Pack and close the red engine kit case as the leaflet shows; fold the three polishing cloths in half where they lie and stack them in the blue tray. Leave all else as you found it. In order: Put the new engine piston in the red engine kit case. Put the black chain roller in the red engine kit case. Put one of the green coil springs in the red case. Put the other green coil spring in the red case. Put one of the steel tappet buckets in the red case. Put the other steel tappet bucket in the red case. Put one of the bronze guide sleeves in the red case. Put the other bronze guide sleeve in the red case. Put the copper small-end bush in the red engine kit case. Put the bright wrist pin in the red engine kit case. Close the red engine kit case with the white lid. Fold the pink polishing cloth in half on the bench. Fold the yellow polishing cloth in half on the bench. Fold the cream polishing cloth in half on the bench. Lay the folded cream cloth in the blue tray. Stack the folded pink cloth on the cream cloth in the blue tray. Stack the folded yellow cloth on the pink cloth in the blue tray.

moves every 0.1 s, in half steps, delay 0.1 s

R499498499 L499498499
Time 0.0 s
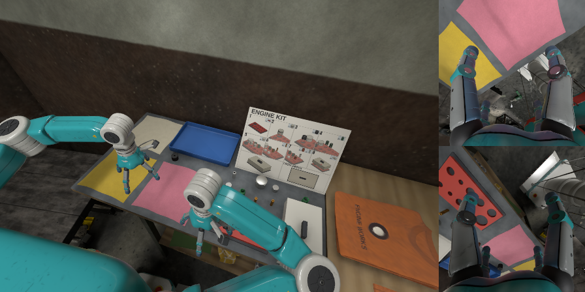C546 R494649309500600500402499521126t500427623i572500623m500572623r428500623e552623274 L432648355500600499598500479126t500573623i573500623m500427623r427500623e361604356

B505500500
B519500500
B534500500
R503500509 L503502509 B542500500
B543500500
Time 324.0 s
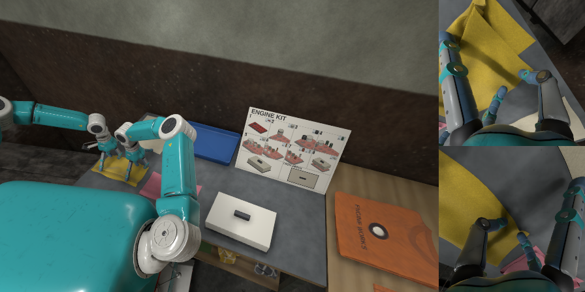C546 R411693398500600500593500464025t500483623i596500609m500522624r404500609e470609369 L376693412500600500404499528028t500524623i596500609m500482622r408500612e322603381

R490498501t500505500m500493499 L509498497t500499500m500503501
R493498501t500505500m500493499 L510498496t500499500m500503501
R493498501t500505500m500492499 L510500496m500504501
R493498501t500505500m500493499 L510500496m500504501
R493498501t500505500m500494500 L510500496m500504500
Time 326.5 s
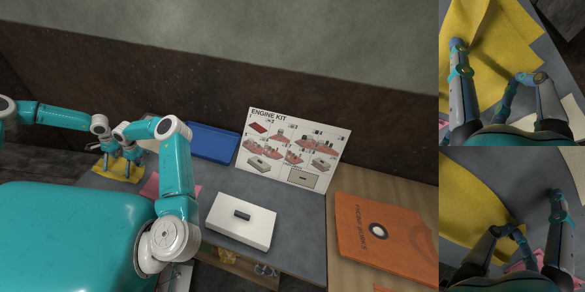C546 R408693399500600500593500464000t500497624i578500621m500510624r422500621e467610368 L379693411500600500404500528000t500516623i590500614m500505623r412500615e324602382

Lt500495500
Ri499500500r502500500 Lt500494500
Ri498500501r502500501 Lt500493499m500497502
Lt500494497i504500497m500504498
Lt500489494i501500499m500512493r498500499
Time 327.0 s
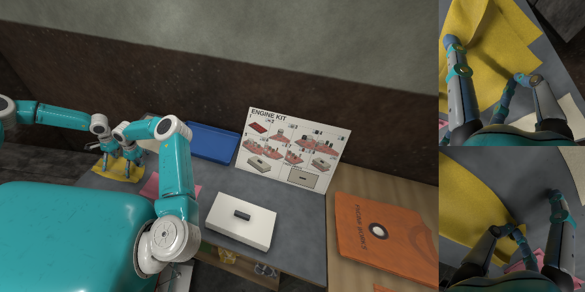C546 R408693399500600500593500464000t500497624i576500621m500510624r424500621e467610368 L378693411499600500404499527000t500513625i592500612m500502624r408500612e324602382

L504500496t500491494r499500499
L503496497t500499497i500500499m500497500r497500498
L501492499t500509499i502500498m500477502r497500497
L497490500t500514499i503500497m500468500r497500497
L494490500r498500498
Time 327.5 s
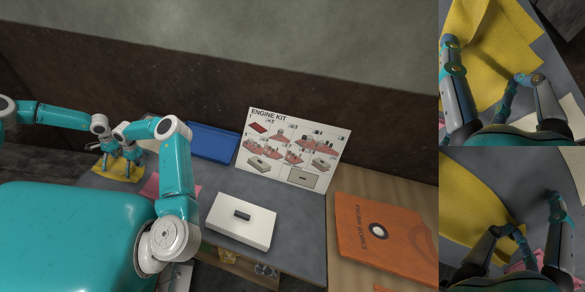C546 R408693399500600500593500464000t500497624i575500622m500510624r425500622e467610368 L379692411500600500404500528005t500517623i594500610m500499625r406500611e324602381

L492492500m500479498r498500498
L490494501r498500498
L487496501t500501501
L487496501r498500498
L487498501r498500498
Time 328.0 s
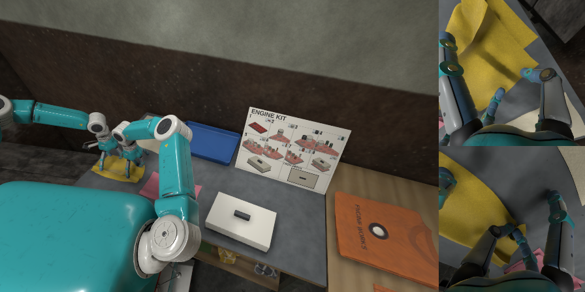C546 R408693399500600500593500464000t500497624i575500622m500510624r425500622e467610368 L376691412500600500404500528041t500528623i596500608m500473623r408500612e321601381

L487500501r496500496
L490502501
L493502501
L494502500
hold
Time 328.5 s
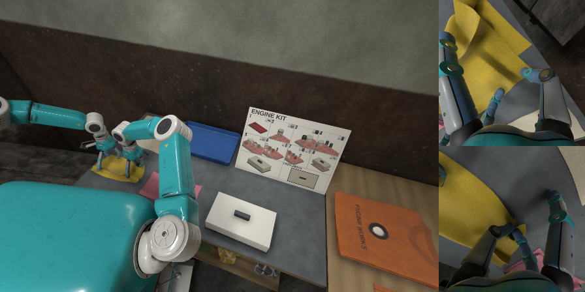C546 R408693399500600500593500464000t500497624i575500622m500510624r425500622e467610368 L373692412500600500404500528042t500528624i596500608m500472623r408500612e320602380

L499500499
hold
hold
hold
hold
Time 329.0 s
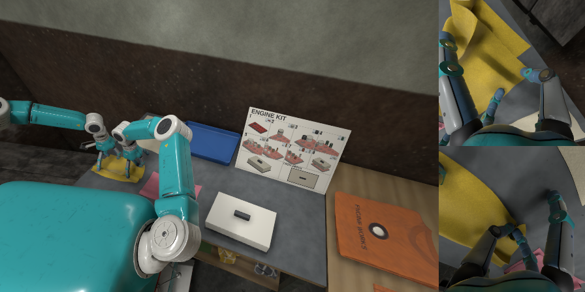C546 R408693399500600500593500464000t500497624i575500622m500510624r425500622e467610368 L373692412500600500404500528042t500528624i596500608m500472623r408500612e320602380

L503498497t500494499m500505500
L506498497
L507498496t500494500
L509498497t500496500m500505500
L509498497t500496500m500505500
